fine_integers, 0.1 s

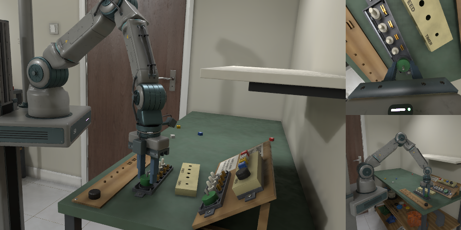R 446 -344 837, 0 0 -100, 74 -67 0, 35. Base. Camera 450 -1057 1164, 8 98 -20, 100 -7 6
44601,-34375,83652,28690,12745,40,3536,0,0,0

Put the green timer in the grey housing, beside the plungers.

44586,-34386,83346,28672,12747,55,2668,1,0,2
